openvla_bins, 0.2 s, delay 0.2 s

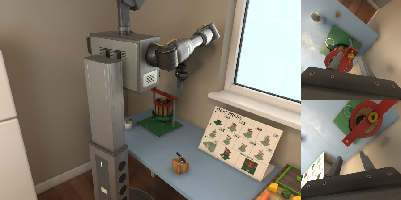R 211 -88 1664, -2 92 40, -19 -39 90, 54. L 29 -111 1826, -1 92 40, 47 -35 81, 50. Base. Camera 1667, 1 -92 -40

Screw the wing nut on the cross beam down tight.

128 128 128 128 128 128 125 128 131 130 128 128 128 28 128 128 128
